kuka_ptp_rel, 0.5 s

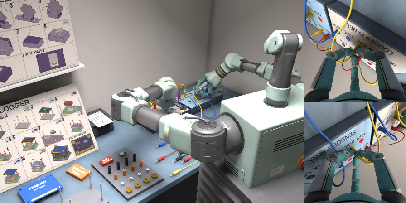R joints 79 33 -82 52 131 -66 -30, 709 -199 77, 34 57 -75, 45 60 66, 9, tips 0 -12 146, 11 6 146, -10 8 145. L joints 84 23 -96 90 69 -62 70, 658 15 78, 58 -30 -75, -67 35 -66, 9, tips 0 12 145, 10 -8 145, -10 -8 145. Torso joints 367. Base. Camera -603 701 910, 78 -38 -49, -44 -90 0

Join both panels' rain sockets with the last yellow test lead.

R: PTP_REL {A1 4.29, A2 3.26, A3 -1.38, A4 7.24, A5 -1.33, A6 -2.73, A7 6.51}
R: GRIP(26.1)
R: SET_thumb({thumb_x 0.0, thumb_y -1.3, thumb_z 0.1})
R: SET_index({index_x 2.6, index_y 1.9, index_z 0.0})
R: SET_middle({middle_x -2.5, middle_y 0.7, middle_z -0.2})
L: PTP_REL {A1 4.90, A2 1.11, A3 0.24, A4 4.16, A5 6.64, A6 -5.24, A7 1.26}
L: GRIP(26.1)
L: SET_thumb({thumb_x 0.0, thumb_y 1.7, thumb_z 0.1})
L: SET_index({index_x 2.4, index_y -0.3, index_z 0.3})
L: SET_middle({middle_x -1.8, middle_y -0.6, middle_z 0.0})
SET_base({forward 0.4, left 0.0, turn_left 0.02})
